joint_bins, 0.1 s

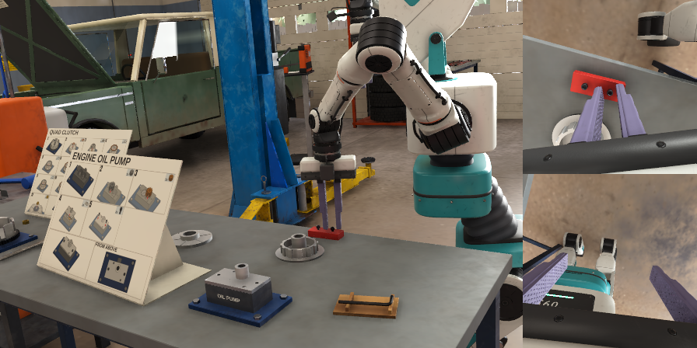R joints 157 31 -105 98 150 -104 68, 279 -121 342, 0 0 -100, 0 -100 0, 128. L joints -23 136 20 135 -64 55 152, 317 259 36, 0 0 -100, -99 -13 0, 20. Torso joints 283. Base. Camera 21 1529 493, 34 -91 -24, -94 -32 -10

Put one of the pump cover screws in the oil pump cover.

128 128 128 128 128 128 128 255 128 128 128 128 128 128 128 41 128 128 128 128
